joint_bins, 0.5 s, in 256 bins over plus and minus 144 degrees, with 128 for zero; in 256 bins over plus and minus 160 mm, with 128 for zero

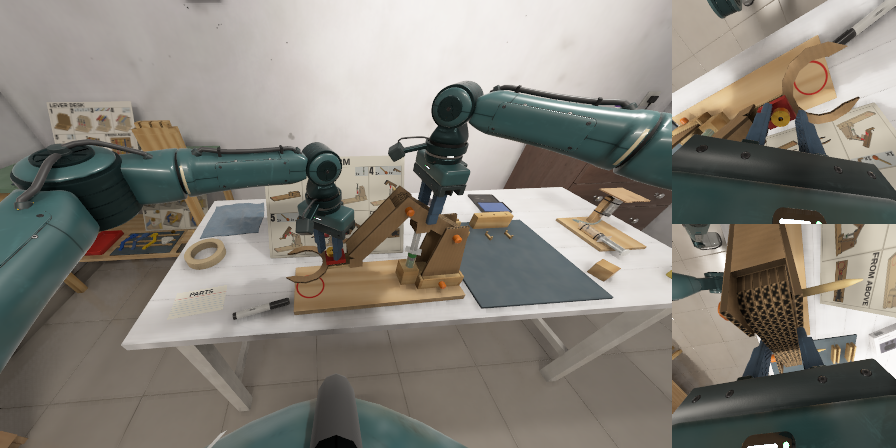R joints 106 38 -96 86 101 -95 130, 512 -196 238, 0 -2 -100, 99 15 0, 35. L joints 97 16 -98 84 99 -82 -147, 483 15 152, -1 -6 -100, 56 83 -5, 34. Torso joints 326. Base. Head 0 38. Camera 116 0 517, 79 0 -62, 0 -100 0

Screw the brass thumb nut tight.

128 128 128 128 128 128 128 0 130 128 125 129 130 131 184 79 127 128 128 128 128 128
